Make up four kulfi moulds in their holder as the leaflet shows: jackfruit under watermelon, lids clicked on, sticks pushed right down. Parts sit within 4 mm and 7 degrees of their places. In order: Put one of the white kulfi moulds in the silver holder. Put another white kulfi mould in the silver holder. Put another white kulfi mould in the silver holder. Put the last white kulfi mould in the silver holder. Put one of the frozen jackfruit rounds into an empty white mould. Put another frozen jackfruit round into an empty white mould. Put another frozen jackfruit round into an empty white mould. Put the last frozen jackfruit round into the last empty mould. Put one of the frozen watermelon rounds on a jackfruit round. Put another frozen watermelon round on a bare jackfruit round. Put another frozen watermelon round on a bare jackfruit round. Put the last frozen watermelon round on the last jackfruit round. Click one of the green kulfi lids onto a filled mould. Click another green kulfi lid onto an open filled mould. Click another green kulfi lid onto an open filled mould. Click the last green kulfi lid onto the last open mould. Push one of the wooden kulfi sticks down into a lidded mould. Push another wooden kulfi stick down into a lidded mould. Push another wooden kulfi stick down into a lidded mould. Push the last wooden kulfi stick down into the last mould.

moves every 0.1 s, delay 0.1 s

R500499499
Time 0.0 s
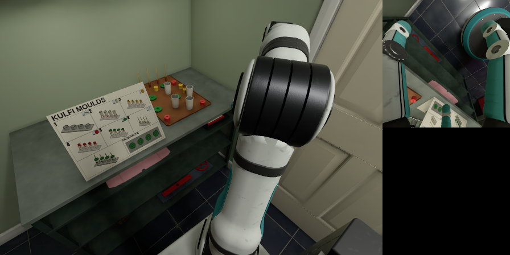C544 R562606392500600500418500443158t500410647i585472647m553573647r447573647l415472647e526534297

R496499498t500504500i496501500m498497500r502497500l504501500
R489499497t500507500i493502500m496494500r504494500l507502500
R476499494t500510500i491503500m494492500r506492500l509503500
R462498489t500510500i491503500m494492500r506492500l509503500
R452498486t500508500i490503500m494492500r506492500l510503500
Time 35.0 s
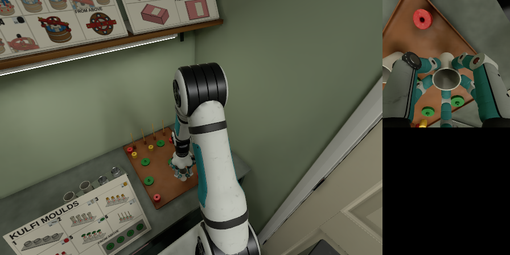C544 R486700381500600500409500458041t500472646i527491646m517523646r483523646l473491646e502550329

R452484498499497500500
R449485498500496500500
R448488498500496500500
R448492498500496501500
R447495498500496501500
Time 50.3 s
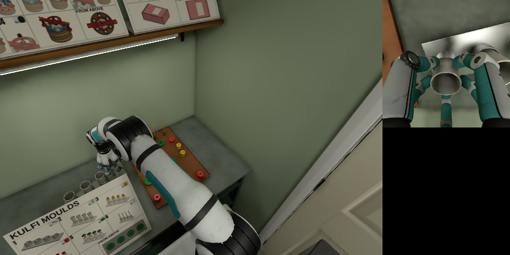C544 R395710391500600500406500534048t500467647i530490646m518525646r482525646l470490646e458591334

hold
Rm501502500
hold
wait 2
R501491500
R501484500t500502500i499501500m500499500r501499500l502500500
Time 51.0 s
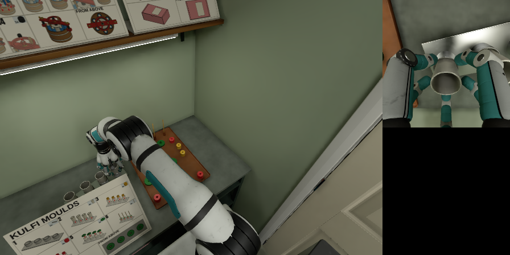C544 R395709391500600500406500534055t500464647i534489646m521529646r479529646l466489647e459590334

R502478500t500505500i496502500m498496500r503497500l505501500
R503476501501501500500t500505500
R508481509502505501500t500505500i496501500m497497500r502497500l505502500
R514489518502509502500t500504500i496501500m497497500r502496500l504502500
R521495526503513504500t500502499i497501499m498498499r501497499l503501499
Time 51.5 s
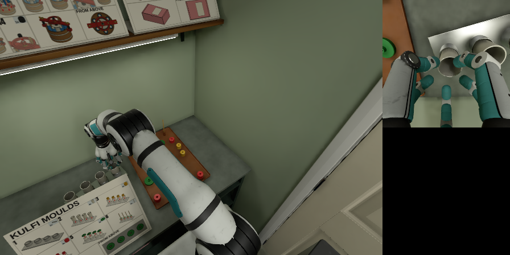C544 R397700395499600502408498539045t500470647i530491646m518525646r482525646l471490647e461584333

R525496531505515505500t500505498i494502498m496495498r504495498l506502498
R527498533505517505500t500501500i499500500m499499500r501499500l501500500
R526500533505517505500t500502500i498501500m499498500r501499500l502501500
R525503532505516505500t500502499i496501499m498497499r502497499l504501499
R522506529504514504500t500498501i501500501m501500501r500501501l498500501
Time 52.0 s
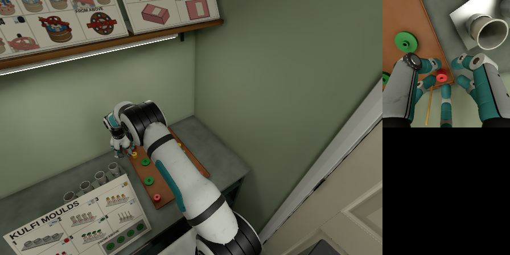C544 R410700414492599513426485566036t500474646i525492645m515521645r484521645l476492646e470581340

R515516522503509503500r499501501l497499501
R507524515502505502500
R502523508
R500516504m500501500
R501508501
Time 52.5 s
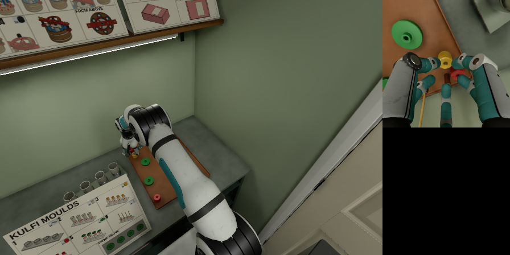C544 R414709421490598516433482572039t500472647i526492647m517522647r484522646l473491647e471588344

hold
hold
R501499499
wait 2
R501503500
R501508501500501500500
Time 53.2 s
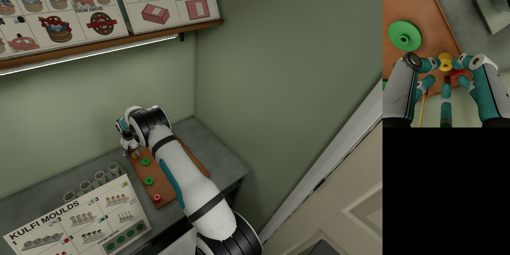C544 R414711422490598516433481572040t500472647i526492647m516523646r484522646l473491647e470590345

R500514502
R500518502
R500516502
R501510501
R502504500
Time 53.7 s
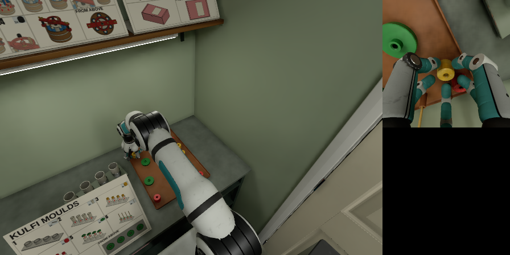C544 R413719423491598516434482573040t500472647i526492647m516523646r484522646l473491647e469597347

hold
hold
Rt500502500i498500500m499499500r501499500l502500500
Rt500506500i495501500m497496500r503497500l505501500
hold
Rt500506500i495502500m497496500r502497500l505502500
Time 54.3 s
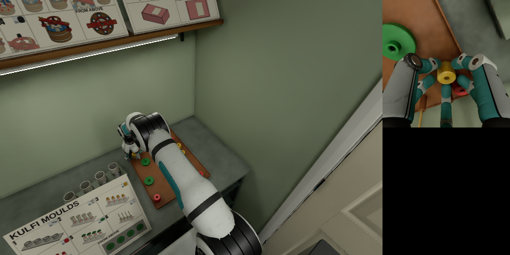C544 R413720423491598516434481573034t500475647i524492647m515521647r485521646l476492647e469597347

Rt500505500i495502500m497496500r502496500l505502500
Rm497496500r502496500l505502500
Rt500502499i498501499m499498499r501499499l502501499
Rt500505497i493502496m496494496r504495496l506502496
hold
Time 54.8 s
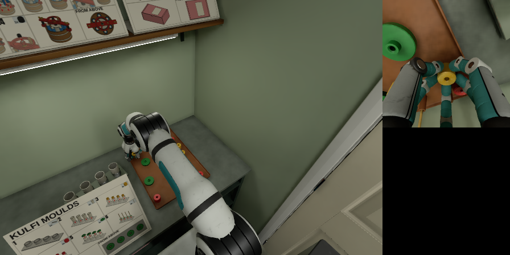C544 R413720423491598516434481573028t500480647i520493647m513518647r486519647l480493647e469597347

Ri495502497
Rr503495498l505503498
R501499499i496503498
hold
hold
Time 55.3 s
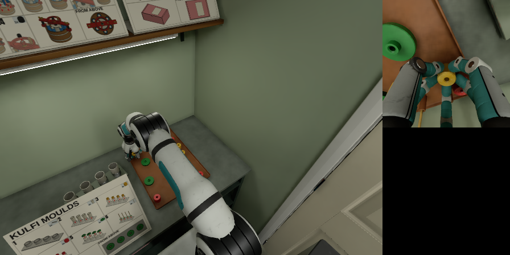C544 R413720422491598516434481573027t500481646i519493646m513518647r487519646l480493646e469597347

hold
R501495500
R501490500
R502483499
R503480498
R502482497
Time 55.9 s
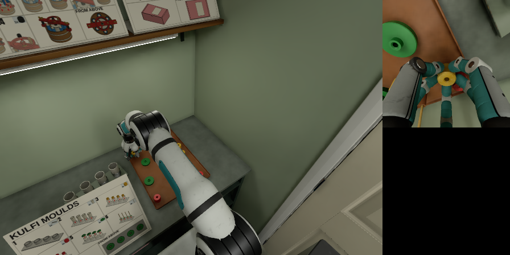C544 R413715422490598517434481572027t500481646i519493646m513518647r487519646l480493646e470592346

R502488498
Rt500503498i496504498r503494497l504504497
R502498499
hold
hold
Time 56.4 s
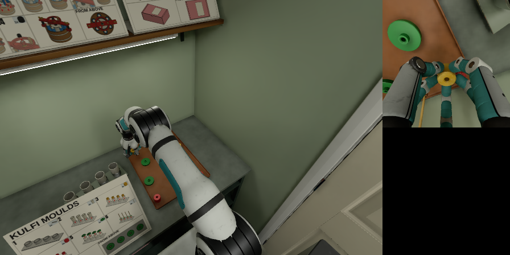C544 R414711422491598516434481573027t500480646i520494646m513518647r487518646l480494646e470590345

R498495496
R493490490499500499500
R486481482498499499500
R480474474
R476472467498499499500
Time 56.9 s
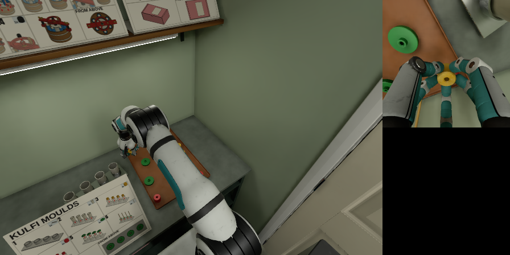C544 R409705416491599515433483572027t500480646i520494646m513518647r487518646l480494646e468585340

R473474464498498498500
R471479462497498498500
R470485460497499499500t500503499i495502498r504495497l505502498
R469490459497499499500
R469493459498498499500
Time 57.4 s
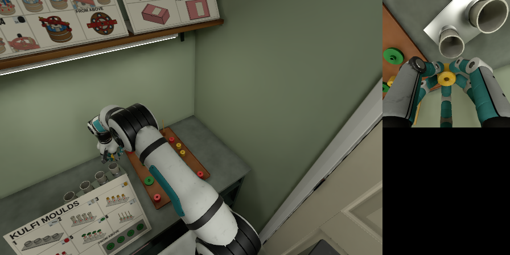C544 R393695395494599511431488571027t500480646i520494646m513518646r487518646l480494646e461579330

R468496459498498499500
R468498459497499499500
R469499458497499499500
R469500458498499499500
R468501458498499499500
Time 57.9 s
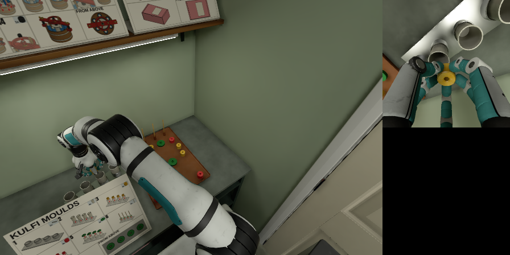C544 R375694373496600506429493570027t500480646i520494647m513518646r487518646l480494646e452582320

R469501459497498499500
R471502461
R474502464498499500500
R481501473498499500500
R489500484
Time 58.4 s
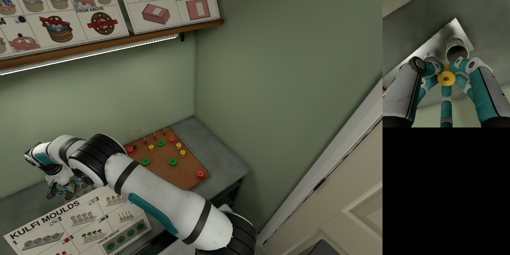C544 R359695352498600503427497568027t500480646i520494647m513518646r487518646l480494646e445590312

R496499494
R500499498
hold
hold
R502503500499500499500
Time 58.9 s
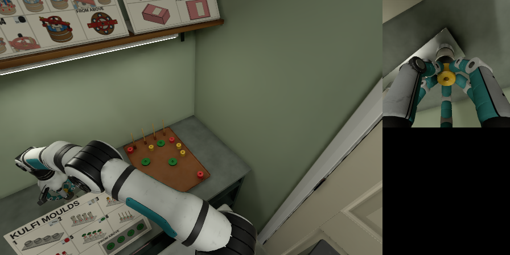C544 R356695349498600502427497568027t500480646i520494647m513518646r487518646l480494646e444591311

R503507500
R503510500499500499500
R502511500m496494497r502495498l505501498
R502510500
R502507500t500502499i496502498m497495497r502496498l504501498
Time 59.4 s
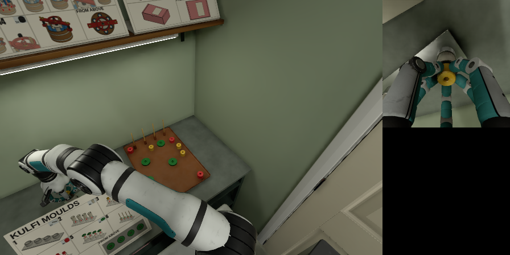C544 R357701349500600501427499568027t500480646i520494647m512518646r487518646l480493646e443595312

Rt500501499i499501499m499498499r501499499l501501499
Rt500499500i501500500m501500500r500501500l500501500
R501499500m501501500l499501500
Rt500499500i501500500m501501500r500501500
Rt500499500i501500500m501501500r499501500l499500500
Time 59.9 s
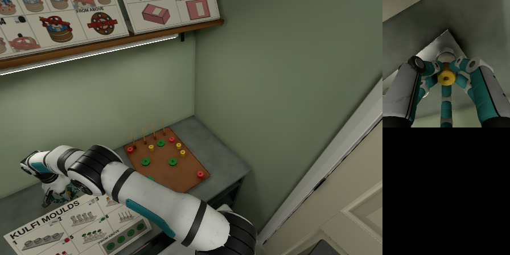C544 R357702349500600501427499568029t500479647i521494647m514519647r486519646l478493646e442596313

R502499499t500497500i504499500m502503500r498503500l497499500
Rt500494500i507498500m503504500r497504500l495498500
Ri507497500m502503500
Ri504498500r499501500
Ri501499500
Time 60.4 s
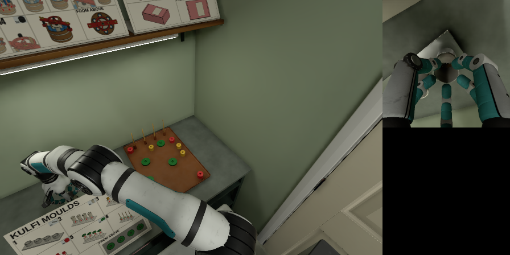C544 R357702349500600501427499568040t500472646i527491646m516523646r484523646l474492646e443596312

Ri499500500
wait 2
R505494503500501500500
R510491508500503500500
R520491517500506500500
R530493526499509500500
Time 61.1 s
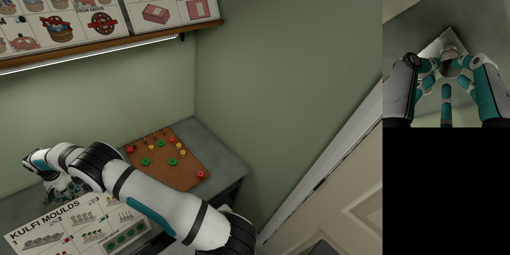C543 R361700353500600501430500571040t500472646i527491646m516523646r484523646l474492646e445592314

R536495532499512500500
R539495535500514500500
R540496535500514500500
R541496534500514500500
R541497533500514500500
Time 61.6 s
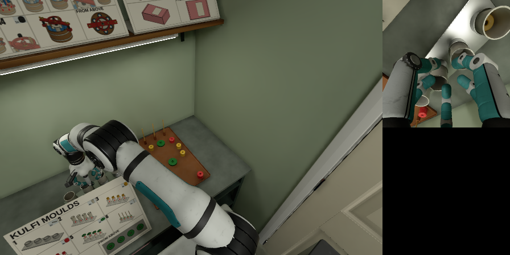C544 R379698370500600500448500585040t500472646i527491646m516523646r484523646l474492646e452584321

R541498532500514500500
R542499532500514499500
R542499533500514499500
R542499533500514500500
R542499532500514500500
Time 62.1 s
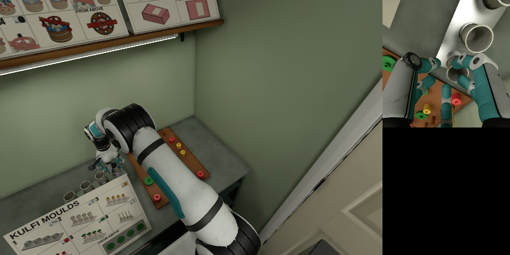C544 R401698388500600499473501596040t500472646i527491646m516523646r484523646l474492646e463578330

R542499532501514500500
R542499532501514500500
R543499532500515499500
R542500532500515499500
R539501535500514500500
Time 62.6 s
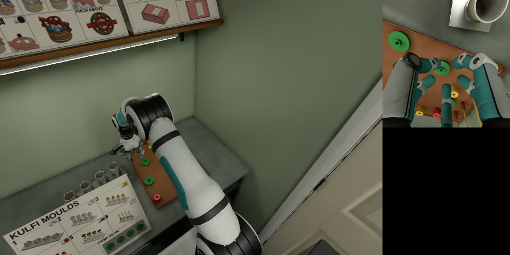C544 R426698407500600500503500600040t500472646i527491646m516523646r484523646l474492646e475576341

R534503538500514500500
R523508543500513500500
R513513546500512500500
R504517543500510499500
R500519536501507499500
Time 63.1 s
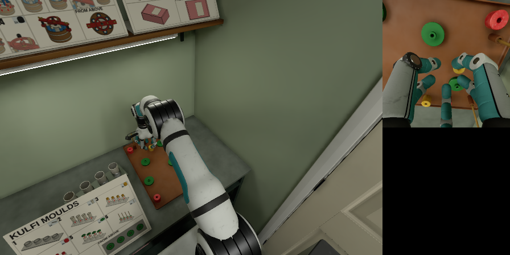C544 R436704430500600498526502597040t500472646i527491646m516523646r484523646l473492646e480593352

R499518522501504500500
R500514509501502501500
R500507502
hold
hold
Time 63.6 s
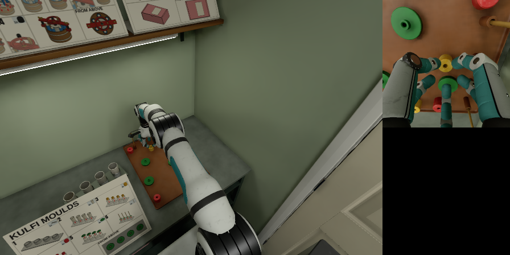C544 R436711437500600499530501595040t500472646i527491646m516523646r484523646l473492646e480605356

hold
hold
hold
R501499498
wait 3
R501503499
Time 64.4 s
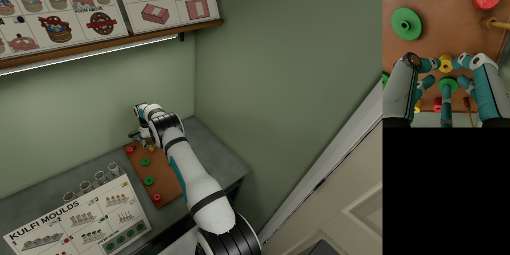C544 R436711437500600499530501595040t500472646i527491646m516523646r484523646l473492646e480604355

R501508499
R501513499
R502515499
R502514499
R501509500501501500500
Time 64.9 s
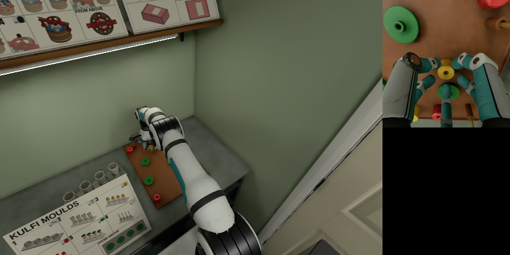C544 R436718436500600499530501595040t500472646i527491646m516523646r484523646l473492646e479609356

R501504499
R501501498500500500500
R501499499
Rt500502500i499500500m499499500l501500500
Rt500505500i496501500m497496500r502497500l504501500
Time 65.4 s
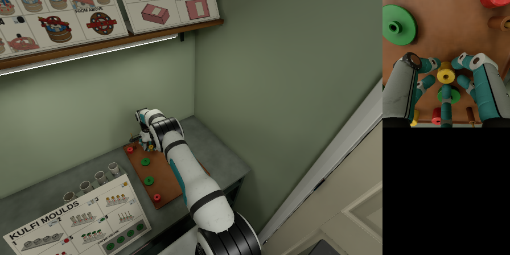C544 R436719436500600500530500595039t500473646i526491646m516522646r484523646l474492646e479610356

Ri493502500r504494500
Rt500505500i496501500m497496500r505493500l504501500
Rt500505500i496502500m497496500r502497500l504501500
Ri496502500m497496500r502497500l504501500
Rt500501500i498501500m500499500r500499500l502501500
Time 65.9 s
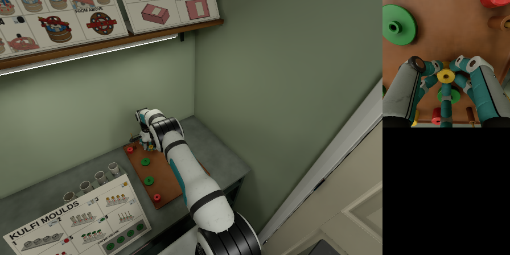C544 R436719436500600500530500595028t500479647i521493647m513518647r487518647l478493647e479610356

Rt500504498i496501498m497495497r503495498l504502498
Rt500505497i495502497m496494496r505493496l506502497
Rl505502497
hold
Rt500504498r504495497
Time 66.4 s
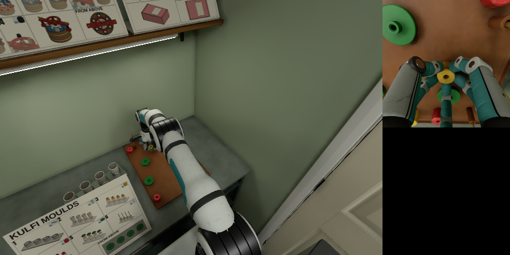C544 R436719436500600500530500595026t500479647i520493646m512517647r488517646l479493646e479610356

hold
R501498499
R501491499
R501483499
R503469497
R506458494
